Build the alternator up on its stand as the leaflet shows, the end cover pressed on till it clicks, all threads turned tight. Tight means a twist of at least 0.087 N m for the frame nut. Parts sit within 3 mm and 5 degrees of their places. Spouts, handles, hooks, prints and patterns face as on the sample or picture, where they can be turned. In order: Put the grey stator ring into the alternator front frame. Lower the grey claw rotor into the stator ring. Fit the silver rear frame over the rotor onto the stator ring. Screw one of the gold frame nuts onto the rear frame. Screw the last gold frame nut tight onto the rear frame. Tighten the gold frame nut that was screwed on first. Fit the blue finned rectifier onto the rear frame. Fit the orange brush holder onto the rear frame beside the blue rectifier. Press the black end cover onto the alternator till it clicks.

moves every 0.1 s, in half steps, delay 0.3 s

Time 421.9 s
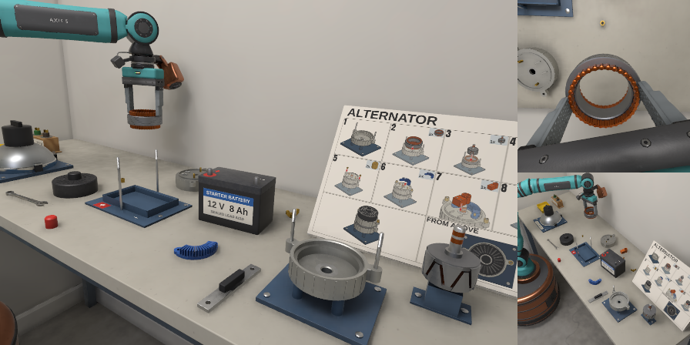C517 R415532493500600499404500528087

B498457500
B497451500
B497445500
B497440499
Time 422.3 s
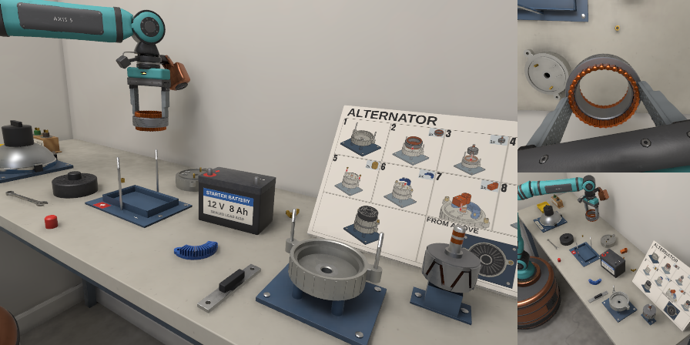C517 R424532484500600499404500528087

B497435499
B497432500
B497429500
B496428500
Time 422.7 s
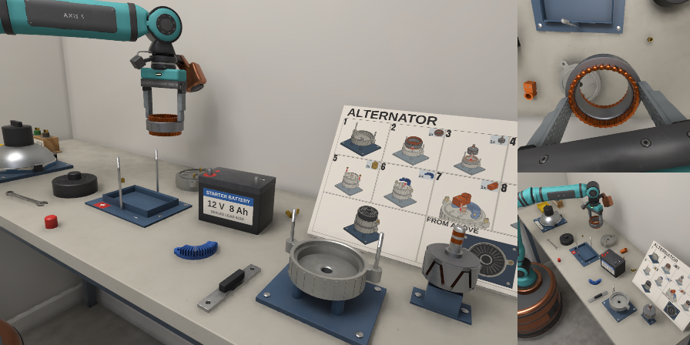C517 R441532466500600500404500528087

B496427499
B496428499
B497429500
B497431500
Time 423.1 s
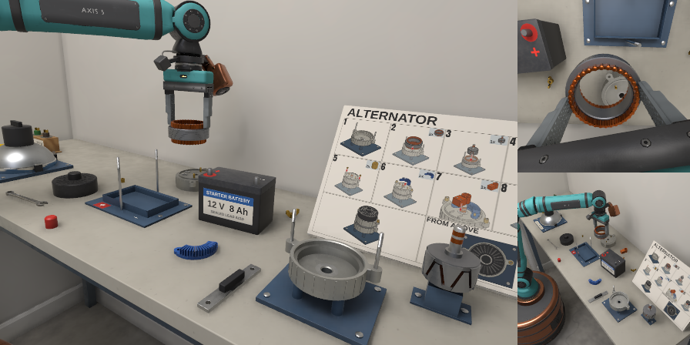C517 R462533444500600500404500528087

B497434500
B497438500
B497443500
B498449499
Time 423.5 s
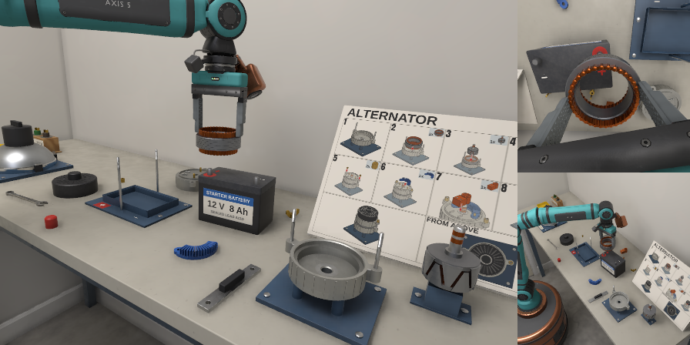C517 R483533422500600500404500528087

B498455499
B498462500
B498470500
B499478500
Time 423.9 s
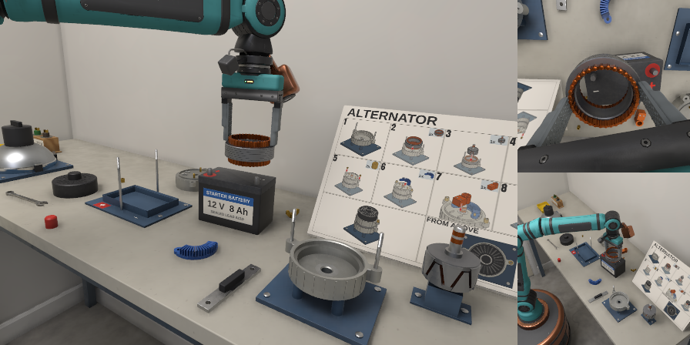C517 R500532405500600500404500528087

B500486500
B500493500
hold
R496492499
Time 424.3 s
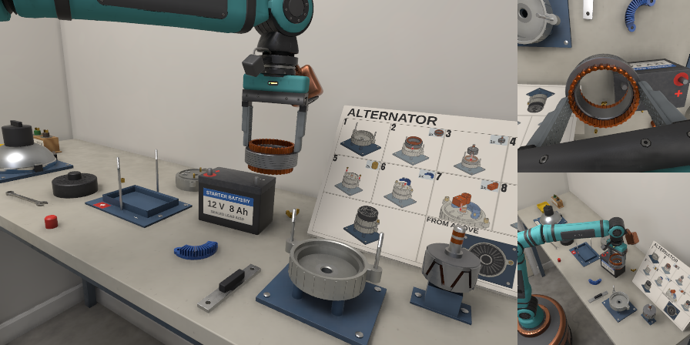C517 R508532396500600500404500528087

hold
hold
R499474494500498500500
R505454483500496500500
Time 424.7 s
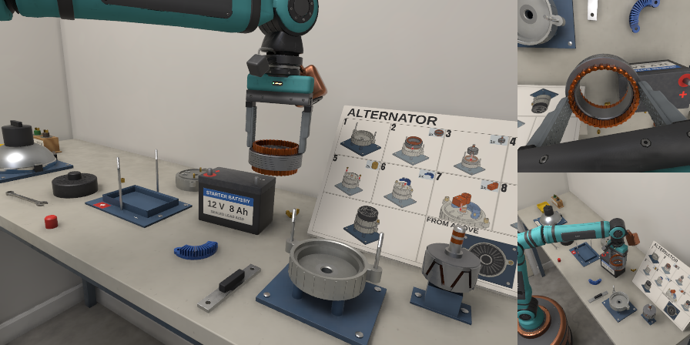C517 R508532396500600500404500528087

R517434456500492500500
R531426429500488498500
R539420408500484500500
R543416398500482500500
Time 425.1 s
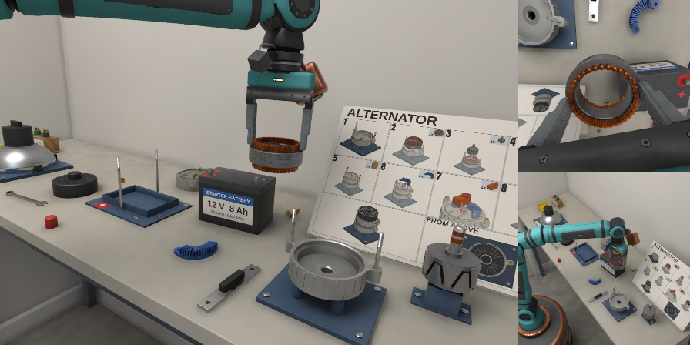C517 R509528394500600500404500527087

R545416397500482500500
R545416395500482498500
R546424391500482498500
R544444391500482500500
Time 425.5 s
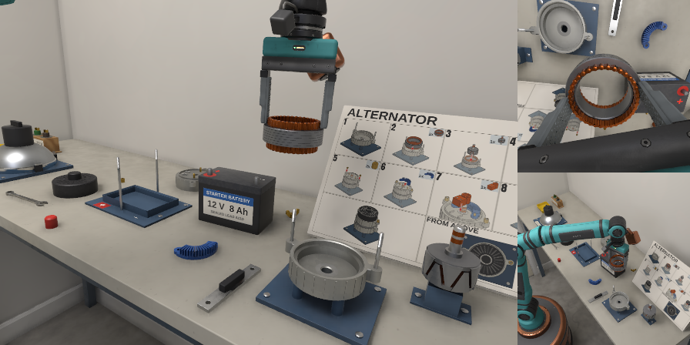C517 R516516379499600500402499517087

R536496409498484500500
R527550434498488500500
R513592464
R503612484
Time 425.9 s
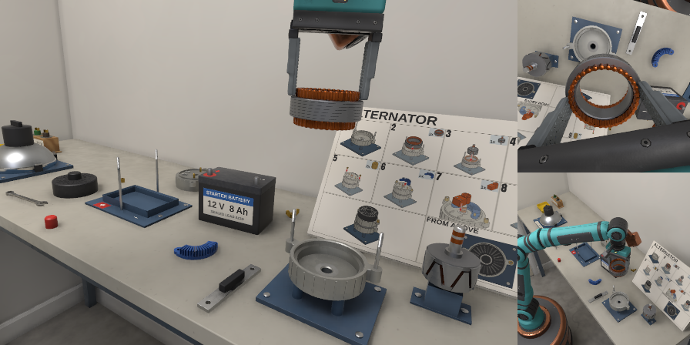C517 R525505360500600500400500507087

R496618497
R496618501
R496616501
R496610499
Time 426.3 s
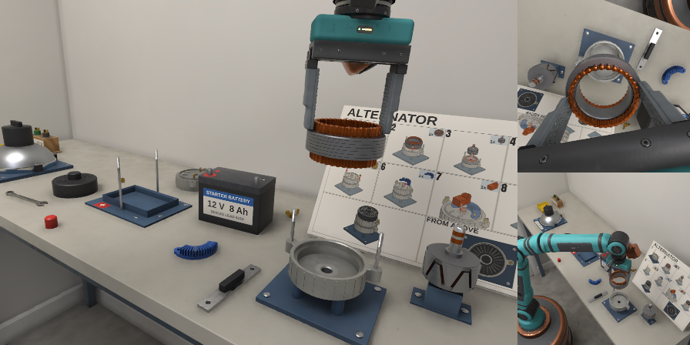C517 R528521353500600500400500503087

R496590499
R496562501
R496530501
hold
